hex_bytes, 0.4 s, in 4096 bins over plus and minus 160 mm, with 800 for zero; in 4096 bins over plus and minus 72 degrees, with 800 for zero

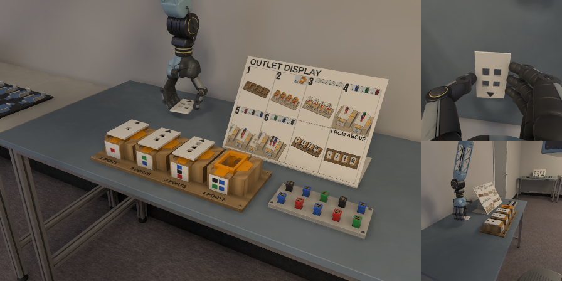R -88 511 1297, 0 100 1, -94 0 34, 65, tips 0 -45 176, 30 43 178, 0 43 178, -30 43 178. Camera 577, 1 46 89, 100 -1 0

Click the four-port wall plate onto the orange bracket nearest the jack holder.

C084A3714809808842ACA800800800800800800800800800800800800
